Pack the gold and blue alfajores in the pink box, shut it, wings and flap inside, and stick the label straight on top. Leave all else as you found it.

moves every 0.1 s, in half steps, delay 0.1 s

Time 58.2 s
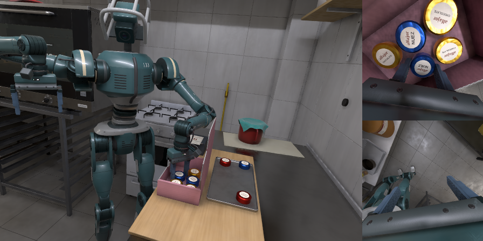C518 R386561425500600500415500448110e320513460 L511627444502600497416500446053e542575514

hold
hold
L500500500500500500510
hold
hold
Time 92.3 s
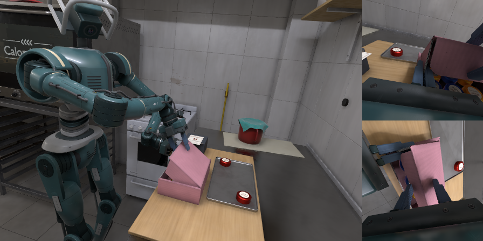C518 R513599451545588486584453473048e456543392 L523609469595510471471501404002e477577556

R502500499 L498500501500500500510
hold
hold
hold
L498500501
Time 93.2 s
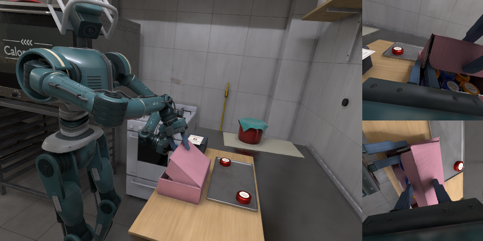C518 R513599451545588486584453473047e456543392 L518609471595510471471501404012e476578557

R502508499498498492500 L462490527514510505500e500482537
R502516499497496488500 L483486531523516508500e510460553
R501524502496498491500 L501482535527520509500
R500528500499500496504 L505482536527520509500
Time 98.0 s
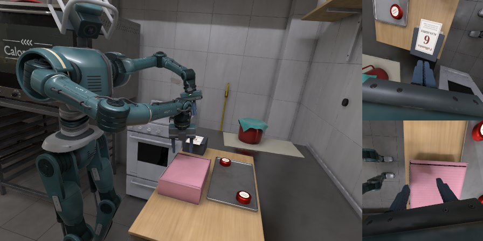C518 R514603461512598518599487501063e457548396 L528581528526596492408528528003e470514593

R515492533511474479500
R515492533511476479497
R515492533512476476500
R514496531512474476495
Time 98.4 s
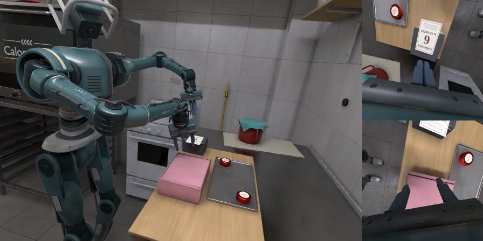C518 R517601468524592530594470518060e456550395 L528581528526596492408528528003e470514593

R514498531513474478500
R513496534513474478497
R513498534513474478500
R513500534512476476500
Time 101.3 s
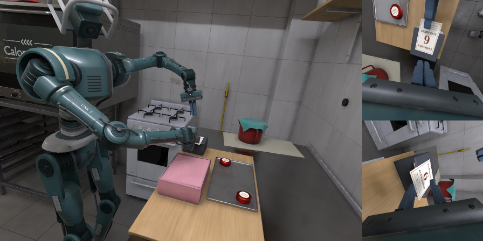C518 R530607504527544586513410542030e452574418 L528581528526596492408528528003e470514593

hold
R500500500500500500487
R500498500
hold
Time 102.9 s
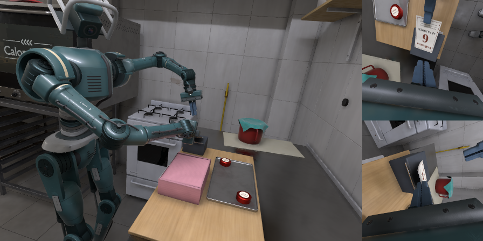C518 R529599502531547583515412544000e454569411 L528581528526596492408528528003e470514593

R491482459482532503500
R489486457485532504500
R490486455486534504500
R489488451488536503500 L501500498
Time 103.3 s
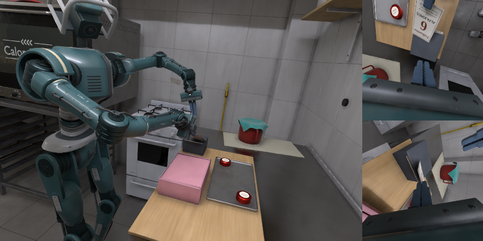C518 R527595494546558567527419551000e455559399 L528581528526596492408528528003e470514593

R489488449492538502500 L502500485
R489490449496538501500 L506502467
R490490447499538498500 L511502441
R488492447501538496500 L516502419e549478433
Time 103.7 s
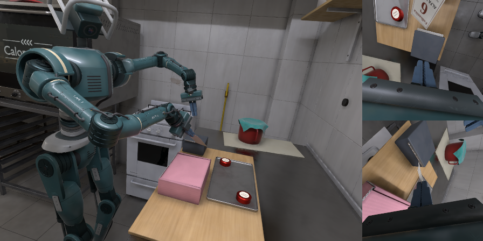C518 R525592484561562549542422547000e452560393 L529581525526596492408528528003e472513590

R488492447502538493500 L518502404
R488496447506536490500 L519502400
R487498450507534488500 L519502400
R487500452507534486500 L519502400e540494409
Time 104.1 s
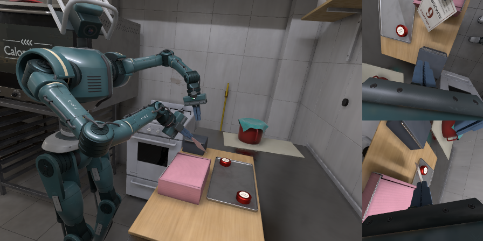C518 R522591472575558531549419532000e446566389 L533582505526596492408527528003e483510574

R488502454508532483500 L519502400e533496406
R488506456508530481500 L519502400e528502404
R489510457507530480500 L519502400
R491512459506528476500 L518502402
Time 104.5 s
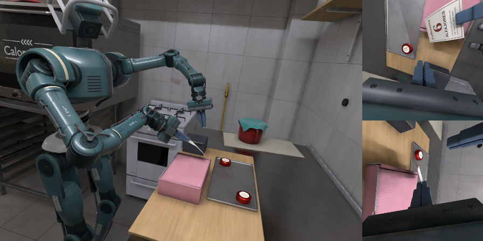C518 R519591461587547514545412516000e439574387 L537582483526596492408527528003e491509553

R490514463505528474500 L511508402
R489516466504526474500 L504514400e503518402
R490514470504524474500 L495522402e497520403
R491514467503526472500 L486530407e493528411
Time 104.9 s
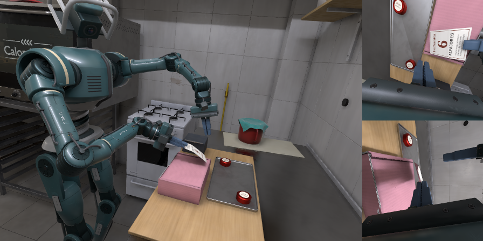C518 R517594453595530496531405504000e431583389 L539584462526596492408527528003e493513532

R492514469501526471500 L477536413e489530418
R490514472499524471500 L473538422
R491510475497520474500 L476530442
R492508479498516478500 L484518465
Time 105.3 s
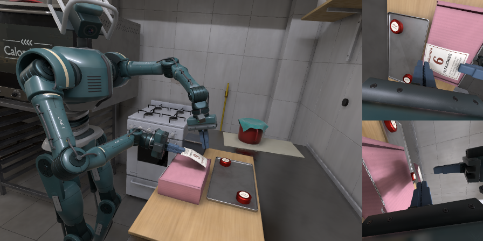C518 R515598446597510478510401499000e425589393 L535591442526596492408527528003e491520514

R495504489499510488500 L494508485
R498502499499504496500 L499504496500500500500
R500500500
L500500500
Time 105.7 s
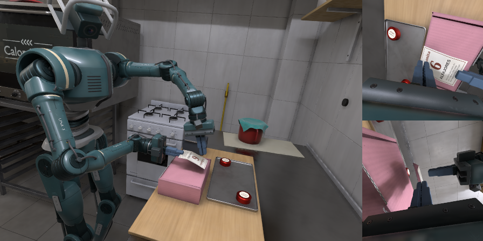C518 R514599443595500470500400500000e424592395 L533594438526596492408528528003e490522509

hold
hold
L500498500
hold
hold
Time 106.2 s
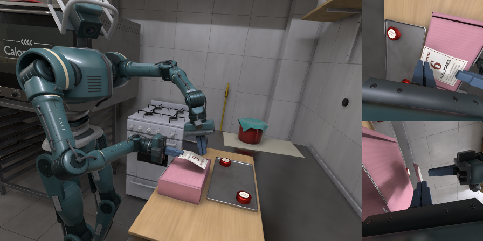C518 R514599443595500470500400500000e424592395 L533594438526596492408527528003e490522509

hold
R494512502502500506500 L498514501
R488522501504500514500 L499528502
R485528500507500519500 L499542502
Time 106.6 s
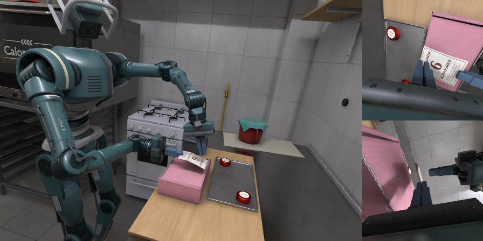C518 R513601443595503470503400499000e424592395 L532596438526596492408527528003e490523509

R484530500507500519500 L499550502500498500500
R484530502505500519500 L498554501
R486524502504500515500 L498548501e496522491
R492514500503500510500e501498498 L501540502
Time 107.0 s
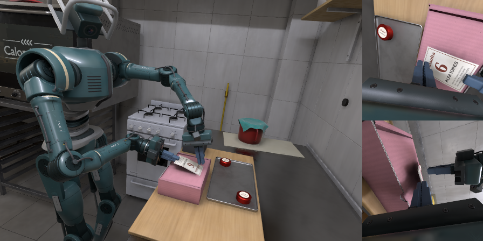C518 R510607444594518471517402495000e421593395 L532606438526596492408527527003e490529508

L500532500
L500526500
L500520500
L500512500
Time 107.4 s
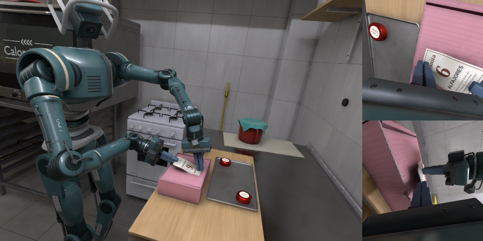C518 R509608444593521471520402494000e421593394 L532613438526596492408527527003e489532507

hold
hold
R502500499
hold
hold
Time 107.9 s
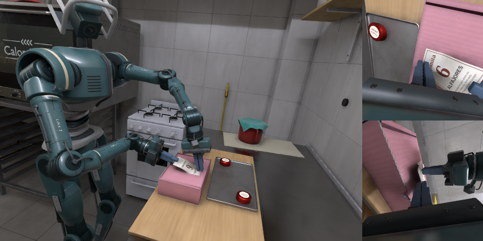C518 R509608444593521471520402494000e421593394 L532613438526596492408527527003e489533507

hold
R500502500500500500512
L500508500
hold
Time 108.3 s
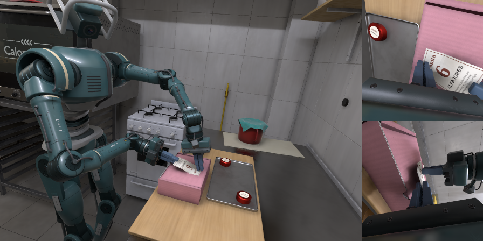C518 R509608444593520471519402494008e421593394 L532613438526596492408528527003e489533507

hold
R496500501
R481498505
R462498512
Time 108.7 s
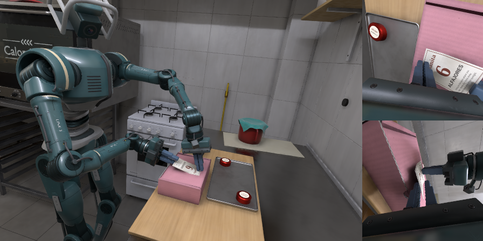C518 R509608444593520471519402494012e421593394 L532613438526596492408527527003e489533507

R446498514
R445510504501500502500
R455538479502500506500
R473554462502500508500e470492464 L498508501
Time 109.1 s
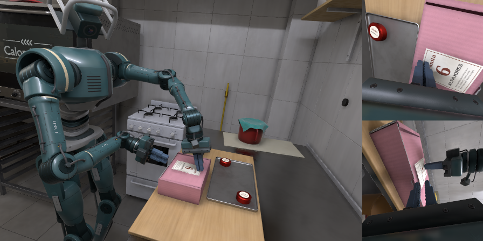C518 R497609445593522471521402494012e416595394 L532613438526596492408528527003e489533507

R497544466503500505500 L488508503
R513524480501500504500 L475508509
R511508493501500502500 L458510513
L448510516
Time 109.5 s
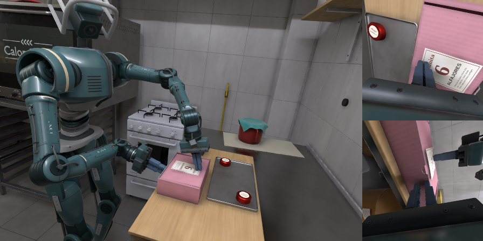C518 R497617439592526472524403492012e412594389 L530613439527596492408529527002e490531508

L444512515
L444512517
L442512517e504482514
L444512517e503484510
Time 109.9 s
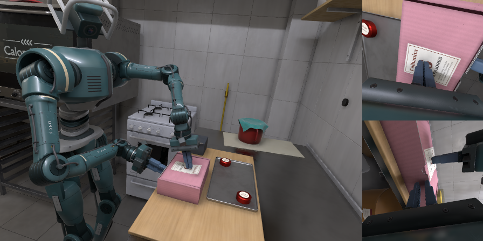C518 R496617439592526472524403492012e412594388 L520613442528596491408529527002e491528513

L446512514e502490508
L452512513e501492504
L461510510
L475510509
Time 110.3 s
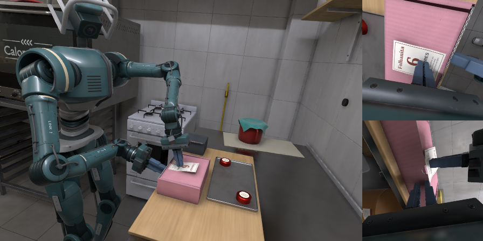C518 R496617439592526472524403492012e412593388 L511613444528596492408529527002e492524514

hold
hold
hold
hold
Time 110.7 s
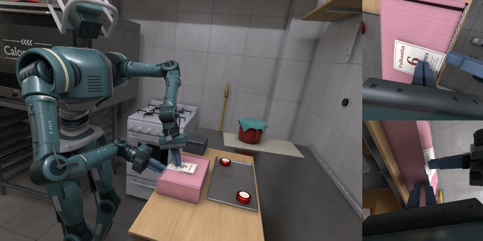C518 R496617439592526472524403492012e412594388 L509613445528596491408529527002e492523515

L501506502
L508504498
L515504496
L523504494
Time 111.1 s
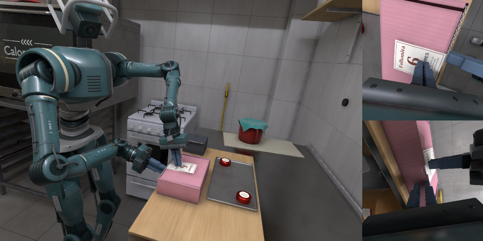C518 R496617439592525472524403492012e412593389 L510613445526596492408528527004e492523515

L526504495
L524504496
L516504498
hold
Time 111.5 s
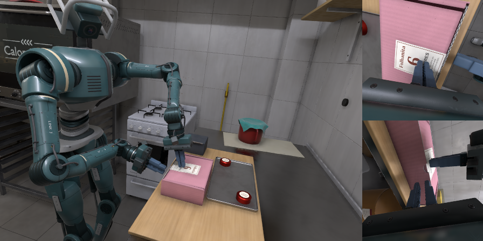C518 R497617439592526472524403492012e412593389 L514613443526596492408527527004e492525514

hold
L512496497
L521490494
L529494492
L528502490
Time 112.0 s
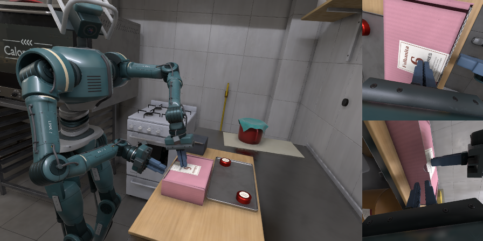C518 R497617439592526472524403492012e412593389 L516612443526596492408527527003e492525514

L519510493
L508514498
L502510499
hold
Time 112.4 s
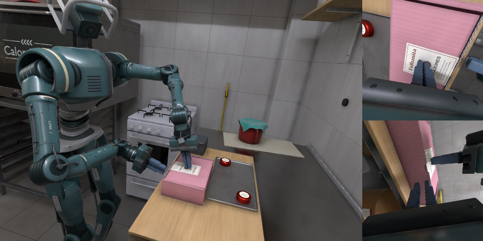C518 R497617439592526472524403492012e412593389 L520613442526596492408527527003e491528512

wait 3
L502508499
L504498499
L512490497
L529488492e497498488
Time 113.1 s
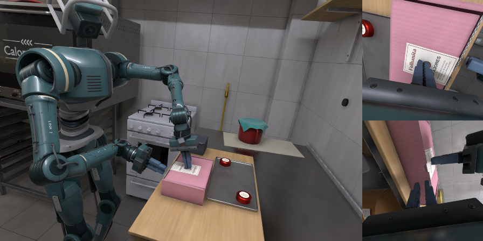C518 R497617439592526472524403492012e412594389 L520613442526596492408527527003e491528512

L541492489
L539500490
L528508490
L517514495
